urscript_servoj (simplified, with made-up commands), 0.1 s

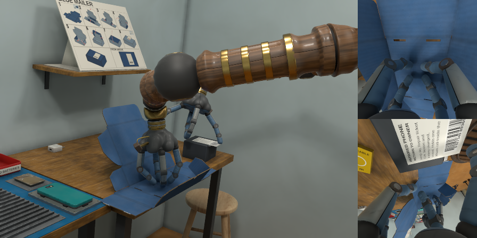R joints 48 77 -96 76 104 -71 -102, 766 -242 916, -5 45 -89, -57 72 39, 10, tips 0 -14 179, 140 0 161, 0 15 179, -139 0 161. L joints 25 74 -102 77 87 -78 -83, 695 56 823, -17 -6 -98, 72 67 -16, 35, tips 0 25 176, 29 0 179, 1 -30 179, -29 2 178. Torso joints 373. Base. Camera 78 1113 1309, 47 -86 -21, -86 -50 11
right: servoj([0.8317, 1.3379, -1.6749, 1.3248, 1.8156, -1.2471, -1.7805])
right: rq_move(242)
right: set_thumb([0.000, -0.014, 0.179])
right: set_index([0.140, 0.000, 0.161])
right: set_middle([0.000, 0.015, 0.179])
right: set_ring([-0.139, 0.000, 0.161])
left: servoj([0.4280, 1.2927, -1.7842, 1.3521, 1.5108, -1.3571, -1.4527])
left: rq_move(209)
left: set_thumb([0.000, 0.025, 0.176])
left: set_index([0.029, 0.000, 0.179])
left: set_middle([0.001, -0.030, 0.179])
left: set_ring([-0.029, 0.002, 0.178])
set_torso([0.373])
set_base([0.000, 0.000, 0.0000])

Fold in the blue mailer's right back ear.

right: servoj([0.8141, 1.2946, -1.6234, 1.2532, 1.8328, -1.1755, -1.7320])
right: set_index([0.140, 0.000, 0.160])
right: set_ring([-0.141, 0.000, 0.160])
left: servoj([0.4251, 1.2802, -1.7873, 1.3333, 1.5218, -1.3595, -1.4662])
left: rq_move(203)
left: set_thumb([0.000, 0.031, 0.183])
left: set_index([0.030, 0.000, 0.179])
left: set_middle([0.000, -0.031, 0.179])
left: set_ring([-0.027, -0.010, 0.179])
set_base([0.000, 0.000, 0.0006])
